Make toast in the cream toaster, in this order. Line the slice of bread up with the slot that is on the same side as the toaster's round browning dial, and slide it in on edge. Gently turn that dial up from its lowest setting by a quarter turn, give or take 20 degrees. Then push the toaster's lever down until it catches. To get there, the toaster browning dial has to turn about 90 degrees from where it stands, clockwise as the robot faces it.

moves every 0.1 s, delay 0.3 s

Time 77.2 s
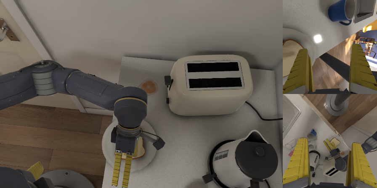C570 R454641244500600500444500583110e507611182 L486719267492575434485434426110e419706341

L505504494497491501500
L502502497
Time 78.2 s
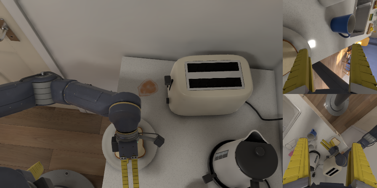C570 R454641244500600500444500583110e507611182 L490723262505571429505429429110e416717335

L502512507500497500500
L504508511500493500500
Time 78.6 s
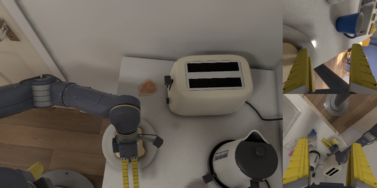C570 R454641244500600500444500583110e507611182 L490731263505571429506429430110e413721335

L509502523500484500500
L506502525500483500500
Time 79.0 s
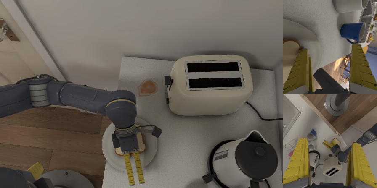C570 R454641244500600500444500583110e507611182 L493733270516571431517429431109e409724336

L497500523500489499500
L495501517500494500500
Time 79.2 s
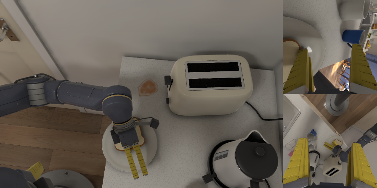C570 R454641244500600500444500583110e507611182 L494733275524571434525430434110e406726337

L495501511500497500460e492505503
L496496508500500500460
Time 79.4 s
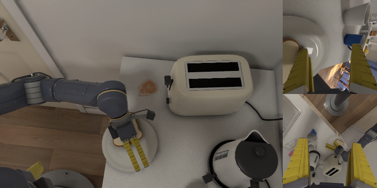C570 R454641244500600500444500583110e507611182 L494732280530571436531430436110e402728339

L495489506499503499460
L493482512497502498500
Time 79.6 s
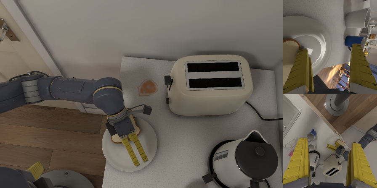C570 R454641244500600500444500583110e507611182 L493732283533571438533430437110e399729341

L490480520494497496500
L484483532492492494460
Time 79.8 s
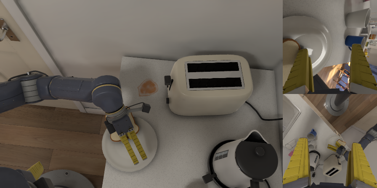C570 R454641244500600500444500583110e507611182 L492731285533571437533429437110e398729341

L479489540491489494460e459521508
L475494547491488494460e453523506
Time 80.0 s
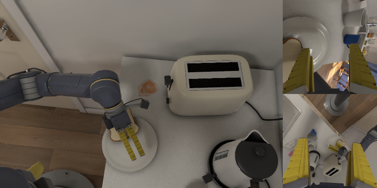C570 R454641244500600500444500583110e507611182 L490727288534569436531427439096e398728343

L473497549491488493460e451522504
L473498551491488493500e450520503
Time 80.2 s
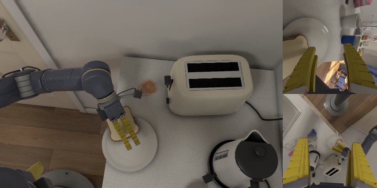C570 R454641244500600500444500583110e507611182 L487724295541563434531423445071e392730346

L473499550491488494500e453518500
L476507544492489495500
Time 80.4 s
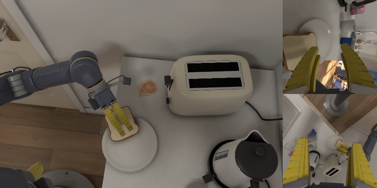C570 R454641244500600500444500583110e507611182 L482723305549557434532418453057e383735347

L480519534493490495500
L488531520495492495500
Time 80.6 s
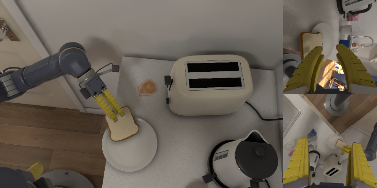C570 R454641244500600500444500583110e507611182 L476722315558550436532414461032e372739348

L494540508497493497500
L499536499498495497500
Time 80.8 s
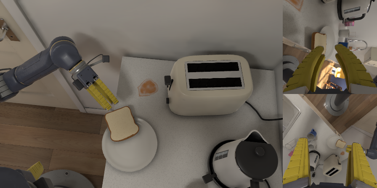C570 R454641244500600500444500583110e507611182 L471724324564545438532411468031e363743348

L501524495498497497500e493515477
L504510491498499498500
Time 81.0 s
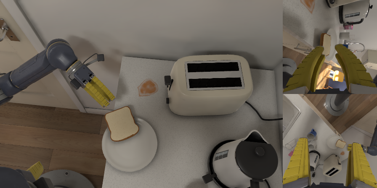C570 R454641244500600500444500583110e507611182 L469731328569540440530409473031e356747344

L507502486499499499500
L508500482
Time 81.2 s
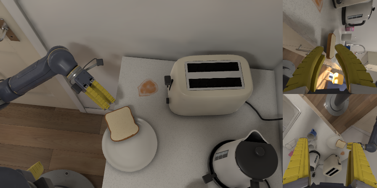C570 R454641244500600500444500583110e507611182 L469738327571538441529408476031e352751339

L508500480
L508500483
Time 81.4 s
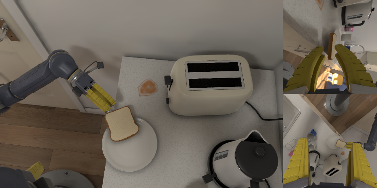C570 R454641244500600500444500583110e507611182 L470740325572536441528407477031e352753335

L507500485
L504500491
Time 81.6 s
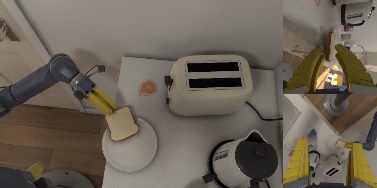C570 R454641244500600500444500583110e507611182 L471740321573536442528407477031e353754333

hold
L500500499
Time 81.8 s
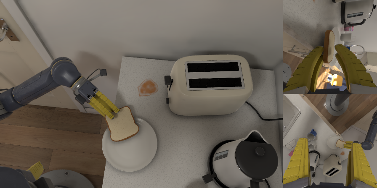C570 R454641244500600500444500583110e507611182 L473740318573536442528407477031e355755331

hold
L500500500500500500477
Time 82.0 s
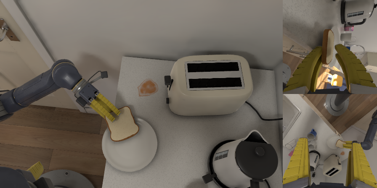C570 R454641244500600500444500583110e507611182 L474740316573536442528407477031e355755330

hold
hold
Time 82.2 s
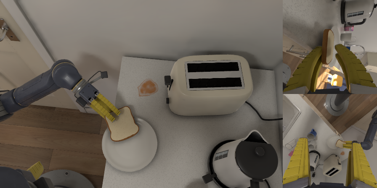C570 R454641244500600500444500583110e507611182 L474740316573536442528407477031e355755330

hold
hold
hold
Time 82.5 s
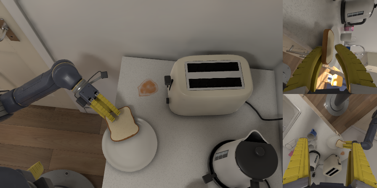C570 R454641244500600500444500583110e507611182 L474740316573536442528407477031e355755330

hold
L500496500
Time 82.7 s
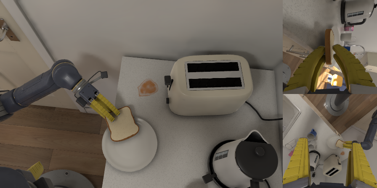C570 R454641244500600500444500583110e507611182 L474740316573536442528407477012e355755330

L500489500
L500482501501501499500
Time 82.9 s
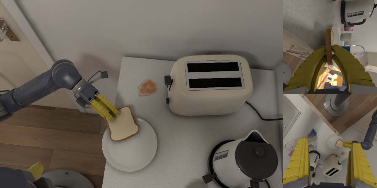C570 R454641244500600500444500583110e507611182 L474740316573536442528407477008e355755330

L500477502503501499500e509493510
L504471503505501499500
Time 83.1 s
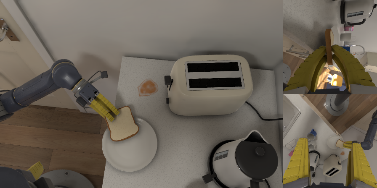C570 R454641244500600500444500583110e507611182 L474739316573536442528407477008e356755330

L509467503507501499500
L515462505510502499500
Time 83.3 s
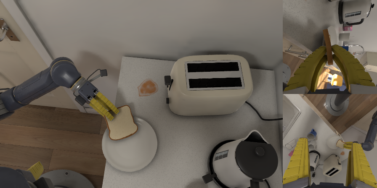C570 R454641244500600500444500583110e507611182 L474735316573536442527407476008e356754332

L520459505514502499500
L525456506517503498500
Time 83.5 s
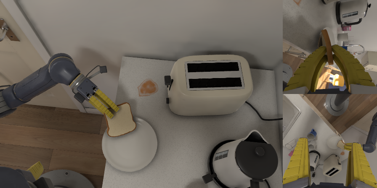C570 R454641244500600500444500583110e507611182 L475728317573538443527408472008e359753334

L528455506518503497500e542459529
L529455506518503497500
